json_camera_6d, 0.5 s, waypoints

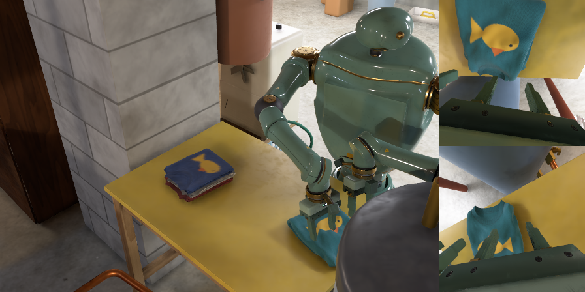R 298 245 1343, 19 86 47, -85 38 -36, 58. L 427 194 1409, 5 91 40, 87 -24 42, 58. Base. Camera 1098, -3 -82 -58
{"right": {"position": [0.298, 0.245, 1.343], "rotation": [0.486, 0.330, -0.809, -0.853, 0.380, -0.358], "gripper": 0.058}, "left": {"position": [0.427, 0.194, 1.409], "rotation": [-0.484, -0.331, 0.810, 0.874, -0.237, 0.425], "gripper": 0.058}, "base": [0.000, 0.000, 0.000]}

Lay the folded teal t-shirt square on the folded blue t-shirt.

{"right": {"position": [0.296, 0.243, 1.345], "rotation": [0.487, 0.333, -0.807, -0.853, 0.381, -0.357], "gripper": 0.058}, "left": {"position": [0.425, 0.192, 1.412], "rotation": [-0.483, -0.332, 0.810, 0.874, -0.237, 0.424], "gripper": 0.058}, "base": [0.000, 0.000, -0.001]}
